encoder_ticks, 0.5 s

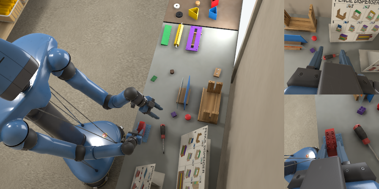R joints -22 22 86 44 -91 -66, 514 124 109, -7 72 -70, 100 10 0, 31. L joints 0 27 121 0 -104 0, 629 216 297, 68 0 -73, 0 -100 0, 50. Torso joints 616. Base. Camera 937 -318 1779, -27 37 -89, 92 36 -13
1799,2302,3026,2544,1007,1299,31,2050,2352,3420,2050,860,2047,50,616,0,0,2048

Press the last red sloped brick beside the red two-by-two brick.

1796,2306,2985,2534,1026,1281,0,2052,2355,3410,2052,864,2046,50,615,0,0,2048
